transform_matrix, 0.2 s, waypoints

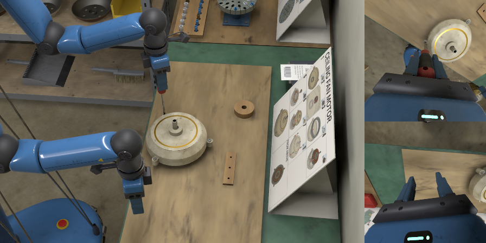R 489 -230 139, 0 0 -100, -15 99 0, 52. L 531 157 197, 1 0 -100, 31 -95 1, 33. Base. Camera 717 -1154 1436, -7 68 -73, 100 4 -6
right matrix: -0.989 -0.149 0.000 0.489 -0.149 0.989 -0.001 -0.230 0.000 -0.001 -1.000 0.139; gripper: 0.052
left matrix: 0.951 0.309 0.010 0.531 0.309 -0.951 -0.002 0.157 0.009 0.005 -1.000 0.197; gripper: 0.033
base: 0.000 0.000 0.000

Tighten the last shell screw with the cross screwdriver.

right matrix: -0.989 -0.149 -0.001 0.490 -0.149 0.989 -0.001 -0.230 0.001 -0.001 -1.000 0.139
left matrix: 0.967 0.255 0.011 0.531 0.255 -0.967 -0.006 0.157 0.009 0.009 -1.000 0.195; gripper: 0.000
